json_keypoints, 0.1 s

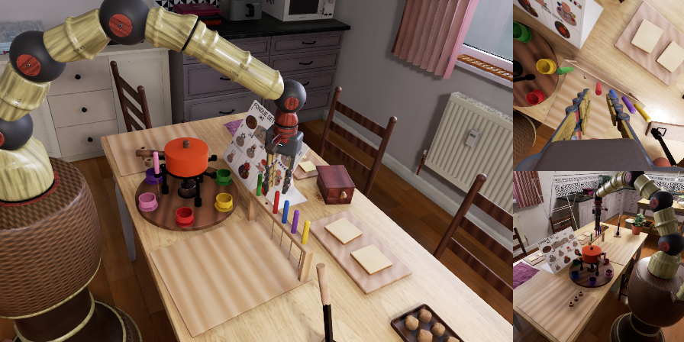R 529 -520 249, 0 0 -100, 26 -97 0, 34. Base. Camera -231 -1028 927, 65 50 -57, 65 -75 7
{"arm": {"points": [528.9, -520.7, 369.0, 522.4, -494.4, 249.1, 536.3, -546.4, 248.9]}, "base": [0.0, 0.0, 0.000]}

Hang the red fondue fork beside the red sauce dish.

{"arm": {"points": [532.0, -520.4, 342.7, 525.3, -494.0, 222.8, 539.2, -545.9, 222.6]}}
